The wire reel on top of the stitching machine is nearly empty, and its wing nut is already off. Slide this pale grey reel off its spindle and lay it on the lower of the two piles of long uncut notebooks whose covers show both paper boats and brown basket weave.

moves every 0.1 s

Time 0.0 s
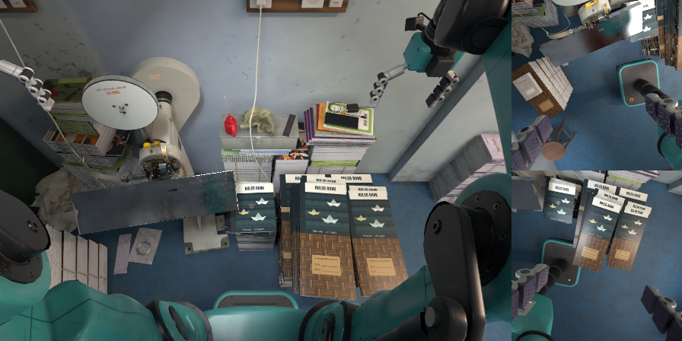C560 R583617363500600500600500500116e550549261 L387599344500600500600500500116e448549257

R500499499 L500498498
R498499500
R494500501
R485501505 L501499499
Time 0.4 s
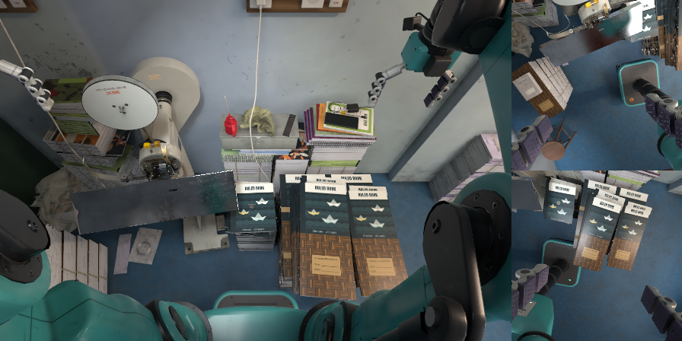C560 R582617364500600500600500500116e550549261 L386599344500600500600500500116e448549257

R475503510499501501497
R463506515498503502500
R452508519496506504493
R446509522493509506500
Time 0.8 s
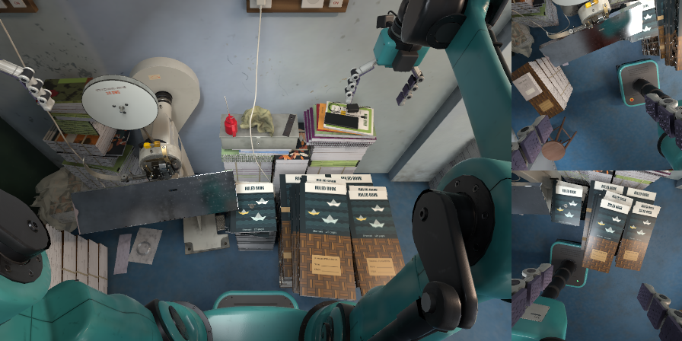C560 R567620370497600496600503495109e549550266 L387599344500600500600500500116e448549258

R443510523490512509496
R444510523489514510500
R446509522488515511496
R448508520488516512500
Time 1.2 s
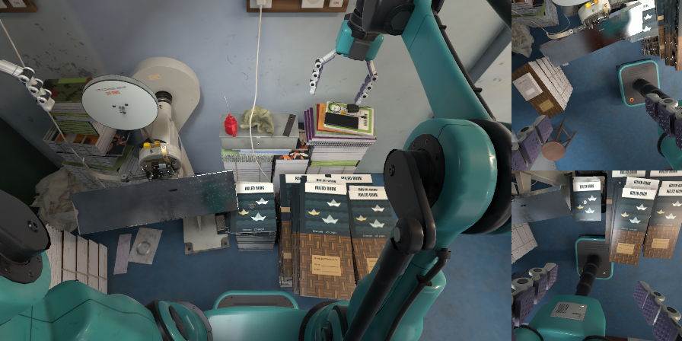C560 R547624378484597484597512477100e549554279 L387599344500600500600500500116e448549257

R448508520488516512496
R449508520488516512500
R448508521487516512496
R449508521487516512500
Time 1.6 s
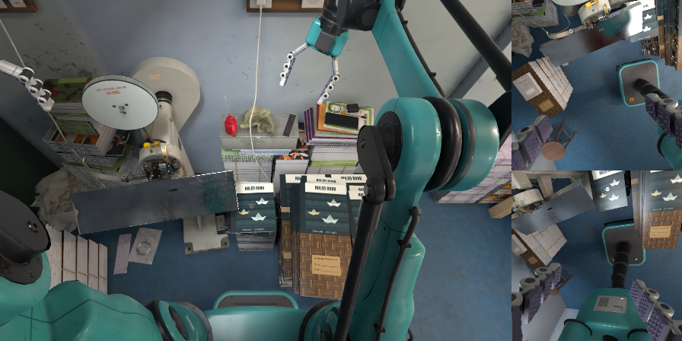C560 R528627386467591474588519456092e547561294 L387599344500600500600500500116e448549257

R449508521487516512496
R449508521488516512500
R449508520488516512496
R449508520488516512500
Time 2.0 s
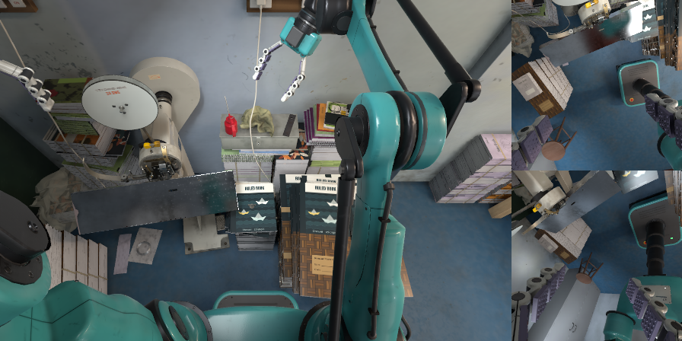C560 R511630393452582469576521439083e544570305 L387599344500600500600500500116e449549257

R449508520488516512496
R448508520488516512500
R448508520488517511496
R449508520488517511500
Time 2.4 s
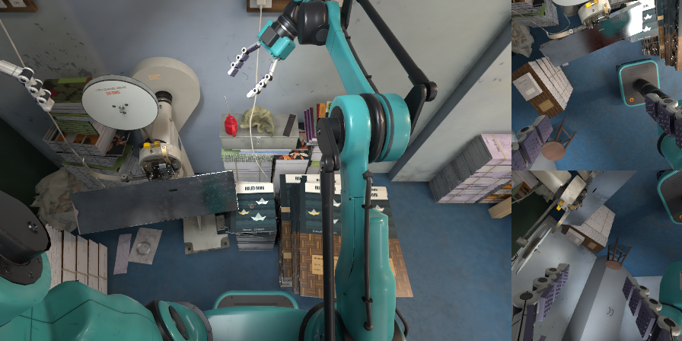C560 R490634401434568468557519420075e541580314 L387599343500600500600500500116e449549257

R449508519488517512496 L501498498
R449509519488517512500
R448509518488517512496
R447510518488516512500
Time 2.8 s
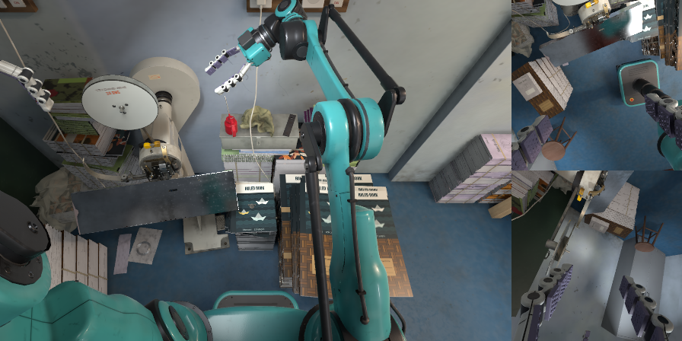C560 R470638408420553474538512408067e536587319 L387599343500600500600500500116e449549257

R445511517488516511500
R443512516489515510500
R441513515491513509497
R440514513494510507500
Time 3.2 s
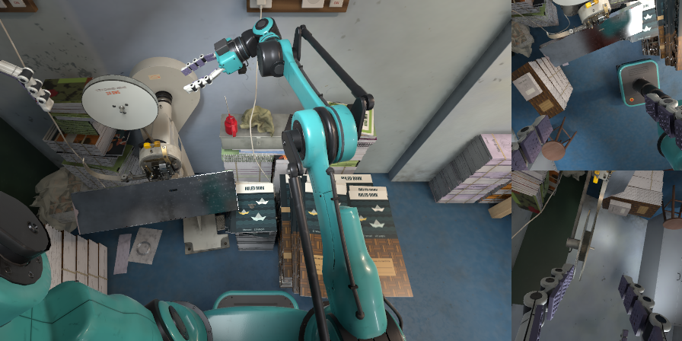C560 R449643414411541481522502402064e530596323 L387599343500600500600500500116e449549257

R441515509496507505500
R446515505
R455514500
R467511498
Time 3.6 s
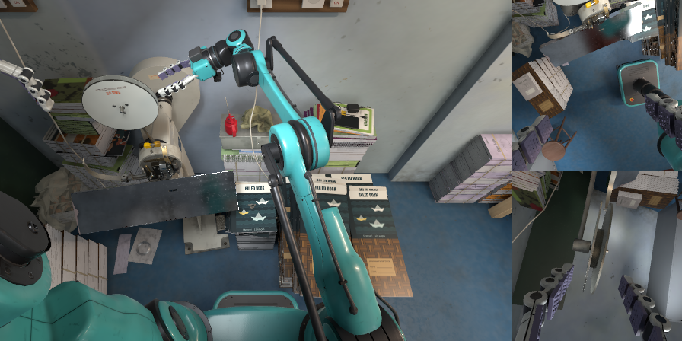C560 R431649416409538483518500402064e521607325 L387599343500600500600500500116e449549256

R479507497
R489503497
hold
hold
